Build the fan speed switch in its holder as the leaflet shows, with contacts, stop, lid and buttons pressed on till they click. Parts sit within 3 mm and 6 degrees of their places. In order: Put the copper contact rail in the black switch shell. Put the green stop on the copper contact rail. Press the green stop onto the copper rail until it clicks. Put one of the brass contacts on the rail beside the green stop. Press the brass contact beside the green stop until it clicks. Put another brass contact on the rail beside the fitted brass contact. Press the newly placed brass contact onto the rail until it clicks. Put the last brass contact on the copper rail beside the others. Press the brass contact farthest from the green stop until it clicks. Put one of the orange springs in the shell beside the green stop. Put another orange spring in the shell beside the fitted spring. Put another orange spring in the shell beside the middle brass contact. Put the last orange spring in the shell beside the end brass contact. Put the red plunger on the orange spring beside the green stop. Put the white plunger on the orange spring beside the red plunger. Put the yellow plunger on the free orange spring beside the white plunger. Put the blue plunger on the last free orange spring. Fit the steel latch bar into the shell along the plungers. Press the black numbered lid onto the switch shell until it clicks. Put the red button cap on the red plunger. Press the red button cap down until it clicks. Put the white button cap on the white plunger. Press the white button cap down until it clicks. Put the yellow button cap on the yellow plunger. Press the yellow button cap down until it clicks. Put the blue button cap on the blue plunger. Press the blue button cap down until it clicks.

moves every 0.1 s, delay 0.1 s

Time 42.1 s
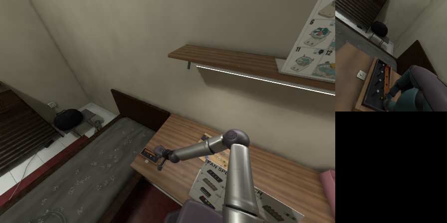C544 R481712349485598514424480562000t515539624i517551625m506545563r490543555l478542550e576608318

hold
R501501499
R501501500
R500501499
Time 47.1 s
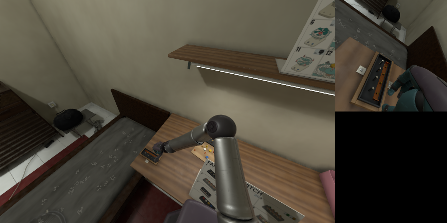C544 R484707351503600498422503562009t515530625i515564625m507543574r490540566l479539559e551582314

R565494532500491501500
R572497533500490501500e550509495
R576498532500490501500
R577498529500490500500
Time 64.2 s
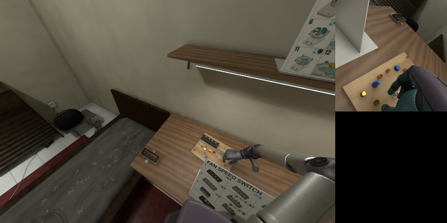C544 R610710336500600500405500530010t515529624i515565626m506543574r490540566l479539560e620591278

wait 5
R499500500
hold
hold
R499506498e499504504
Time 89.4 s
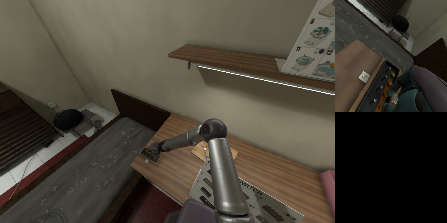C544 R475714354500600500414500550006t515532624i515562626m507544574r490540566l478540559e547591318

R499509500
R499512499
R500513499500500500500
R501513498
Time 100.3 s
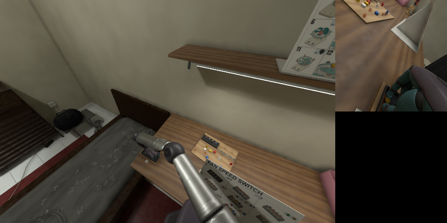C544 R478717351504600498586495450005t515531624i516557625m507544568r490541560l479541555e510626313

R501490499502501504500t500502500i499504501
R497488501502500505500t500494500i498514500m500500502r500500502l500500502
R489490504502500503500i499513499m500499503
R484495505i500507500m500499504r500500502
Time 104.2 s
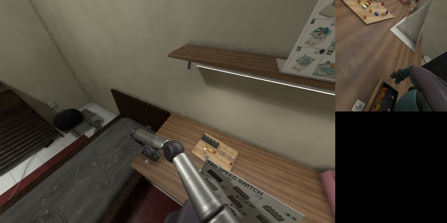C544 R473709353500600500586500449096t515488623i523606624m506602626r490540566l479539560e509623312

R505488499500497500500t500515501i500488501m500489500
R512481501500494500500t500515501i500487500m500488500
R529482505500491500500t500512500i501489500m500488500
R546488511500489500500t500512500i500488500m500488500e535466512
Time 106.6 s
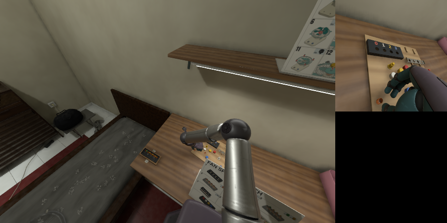C544 R557711365500600500598500521017t515531624i524563625m506563625r490540566l478539560e566589315

hold
R501506500
R501512501
R500517502
R500518501
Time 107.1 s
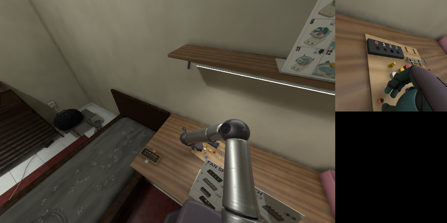C544 R557713365500600500598500521017t515531624i524563625m506563625r490540566l478539560e566590316

R500515500
R500511499
hold
R500502499
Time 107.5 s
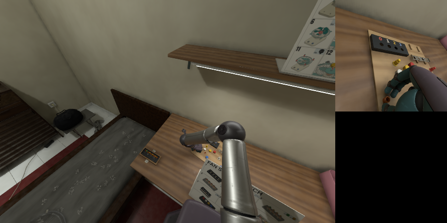C544 R557718365500600500598500521017t515531624i524563625m506563625r490540566l478539560e565595318

hold
hold
Rt500505500i500495500m500495500
hold
Rt500505500i500495500m500495500
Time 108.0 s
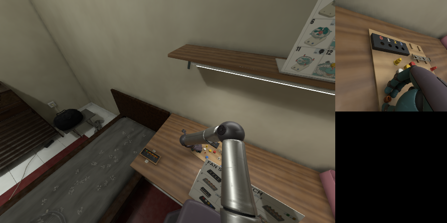C544 R557719366500600500598500521016t515532624i524562625m506562625r490540566l478539560e565595318

Rt500505500i500495500m500495500
Rt500505500i500495500m500495500
Rt500501500i500497500m500499500
Rt500505498i499498499m500498498r500500499l501500499
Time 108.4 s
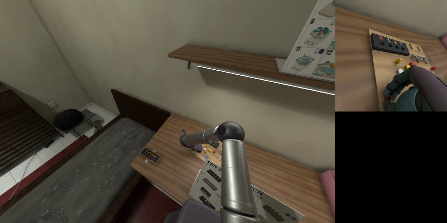C544 R557719366500600500598500521005t515536625i524556626m506556626r490540566l478539560e565595318

Rt500507497r500500497l501500497
R500498499t501509497i499497498m500496498
R500496499t501507498i499496499m500495499r500500497l500500497
R500490499r500500497l500500498
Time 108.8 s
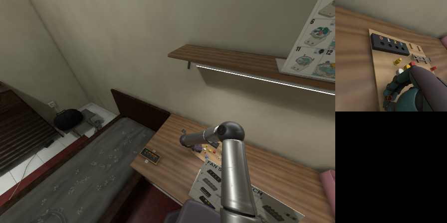C544 R557719366500600500598500521004t515538624i524556625m506557625r490540563l479539557e565595318

R500483499r500500497l500501498
R498473503500497500500
R494463510500491500500
R483463522500484500500t500507498r500501499l500501499
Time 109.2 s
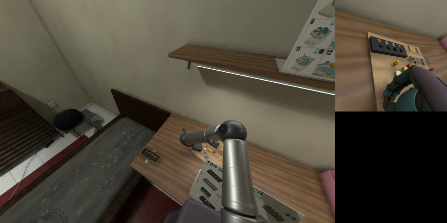C544 R557713366500600500597500523004t516537624i524556626m506556626r490540560l479540555e565590316

R468472534500478500500
R450484534500474500500
R434493522500472500500
R424497505500471500500
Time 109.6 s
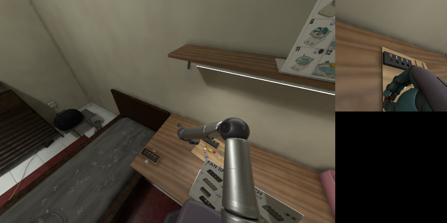C544 R548704375500600500591500542004t515537624i523556626m506556626r490541560l478541554e563587315

R419499491501471500500
R419499484501471500500
R419499480501470500500
R420499478500470500500
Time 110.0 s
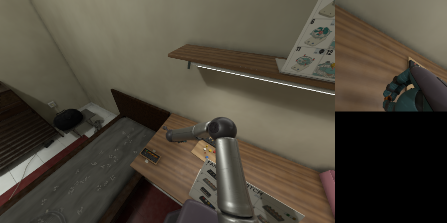C544 R519704375500600500569500573004t515537624i523556626m506556626r490541560l478541554e549587316

R421499476500470500500
R421499475500471501500
R420499475500471501500
R422499476500471501500
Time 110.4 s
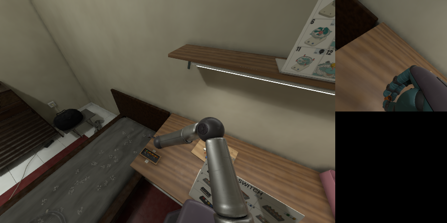C544 R496704368500600500544500590004t515537624i523556626m506556626r490541560l478541554e541587316

R425499478500472500500
R431499480500474500500
R438500483500477500500
R450504487500481501500
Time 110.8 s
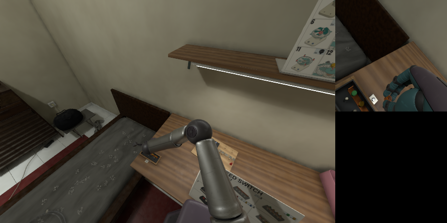C544 R471704361501600500513500599004t515537624i523556626m506556626r490541560l478541554e530589315

R463511491501485501500
R477516495501489501500
R489516497
R496512499
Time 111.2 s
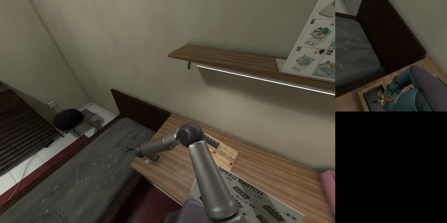C544 R456708358500600500493500600004t515537624i523556626m506556626r490541560l478541554e523595315

hold
hold
hold
R501500498
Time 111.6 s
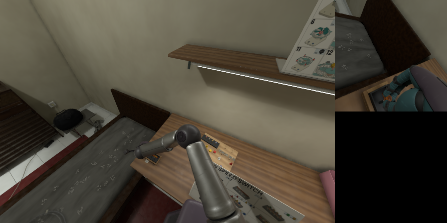C544 R456710358500600500491500600004t515537624i523556626m506556626r490541560l478541554e523596315

hold
hold
R500499499
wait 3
R501499499
R501500499t499506498i500497499m499495497r500501499
R501503499
R501505499
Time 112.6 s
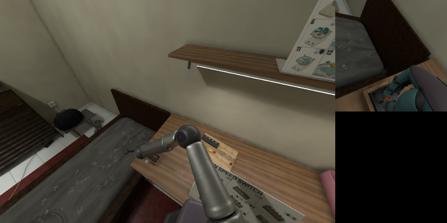C544 R456710358500600500491500600004t515537624i524555626m506555625r490541559l478541554e523597315

R500506499
R500506499m500497499
R500506499
R500507499
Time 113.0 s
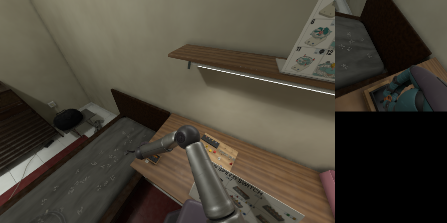C544 R456712358500600500491500600003t515537624i524555626m506555625r490542559l478541554e522598315

hold
R501503499
hold
hold
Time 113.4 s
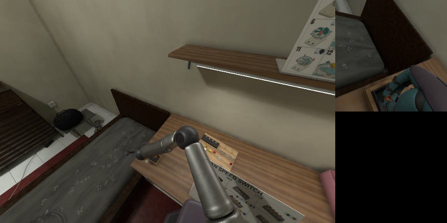C544 R456715358500600500491500600003t515537624i524555626m506555625r490542559l478541554e522600315

hold
Rt500504499i499498499m500497499
Rt500501500i500499500m500499500
Rt500499500i500501500m500501500
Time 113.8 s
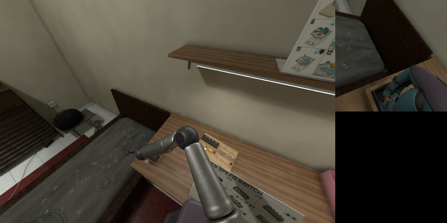C544 R456715358500600500491500600004t515537624i524555626m506555626r490542559l478541554e522600315

Rt500497500i500504500m500504500
Rt500496500i500505500m500505500
hold
Rt500499500i500503500m500502500r500500502l500500502
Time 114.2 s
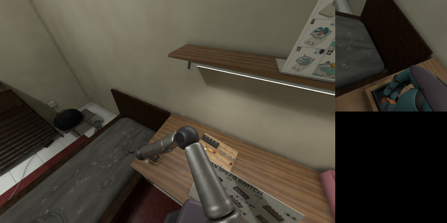C544 R456715358500600500491500600011t515533625i524559626m506559626r490542559l478541554e522600315

Rr500500503l501498503
R500496498r500500503l500499504
R501487499m501500500l501499503
R505476501500499500500t500498500i500501500m501502500r500500502l500500502
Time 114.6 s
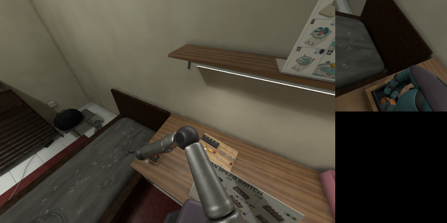C544 R456714358500600500491500600013t515533625i524561626m506561626r490542562l478540557e522600315

R519470507500495500500
R537471514500491500500r500500502l500500501
R556480523500485500500
R569488527500482500500r500499501
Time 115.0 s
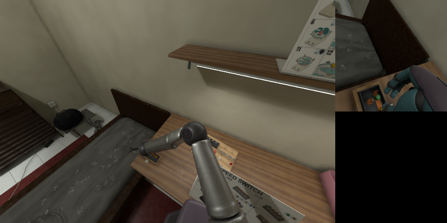C544 R463705361500600500485500599017t515531625i524562626m507562626r490542564l478539559e528592315

R576493527500480500500r500499501
R580494524500479500500e562485498
R581492521499479500500r500499501e559484493
R583490518500479500500e551482489
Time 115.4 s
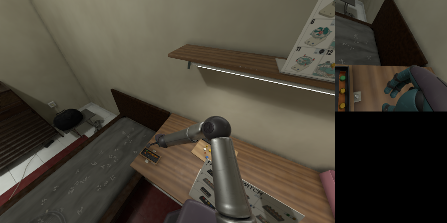C544 R487703370500600500463500593017t515531624i524562626m507562626r490541565l479539559e547585315

R583488514500479500500e540479486
R583487510500479500500e530478485
R583486507499479500500
R583484505500479500500
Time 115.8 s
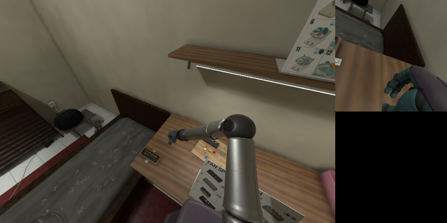C544 R518699376500600500439500579017t515531624i524562626m507562626r490540566l479539559e565577310

R583483503500478500500
R583482500500478500500
R583483496499479500500
R583485492499479500500
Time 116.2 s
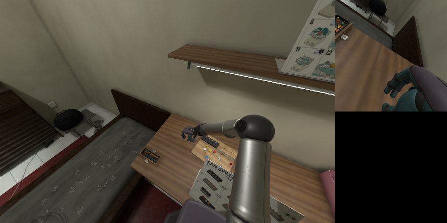C544 R542694377500600501423500564017t515531624i524562626m507562626r490540566l479539559e572575307

R583489486499479500500e533508491
R580493479499479500500e533511491
R574501466499479500500e534511489
R563509454499479500500e534510487
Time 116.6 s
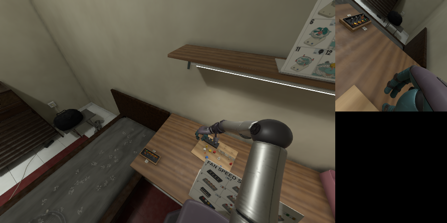C544 R571691372501600500409500541017t515531624i524562626m507562626r490540566l479539559e586577302

R546519443500479500500e531508486
R529526439500480501500e525507488
R516530442500483501500e520508491
R509531449499485500500e517511495
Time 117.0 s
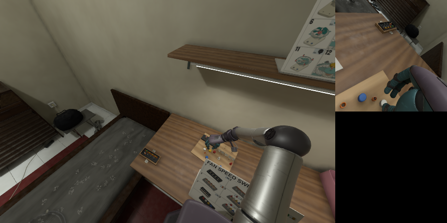C544 R583697356500600500402500522017t515531624i524562626m507562626r490540566l479539559e593578299

R506530460499488500500e513513498
R504528471500489500500
R503523482500492500500
R501517490
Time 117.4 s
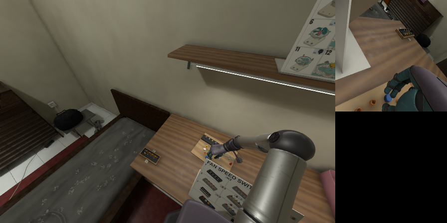C544 R586707343500600500400500508017t515531624i524562626m507562626r490540566l479539559e599582297

R500510496500497500500
hold
hold
R500499499
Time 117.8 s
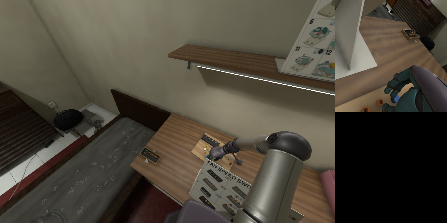C544 R586711341500600500400500504017t515531624i524562626m507562626r490540566l479539559e600586298

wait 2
R500506498
R501512497
R501518497
R501518497
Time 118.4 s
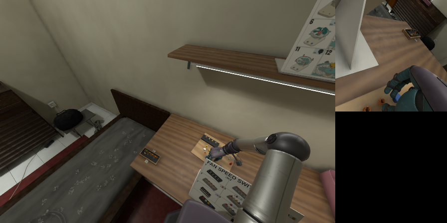C544 R586713341500600500400500504017t515531624i524562626m507562626r490540566l479539559e600587299

R500515498
R500511498
hold
R500502499
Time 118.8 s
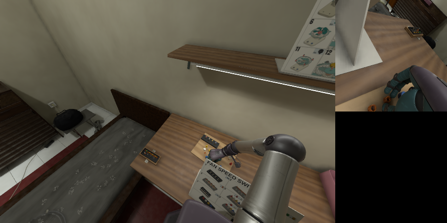C544 R586719341500600500400500504017t515531624i524562626m507562626r490540566l479539559e602592300

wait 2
Rt500505500i500494500m500494500
hold
Rt500505500i499493500m500494500
Rt500505500i499493500m500494500
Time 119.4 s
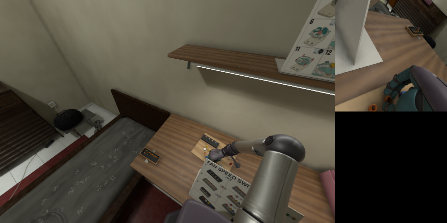C544 R586719341500600500400500504009t515534625i524558626m507558626r490540566l479539559e602592300

Rt500501500m500494500
Rt501504498i499497498m500498498
Rt501508497i499497498m499499498r500500497l500500498
Rt501507498i500499499
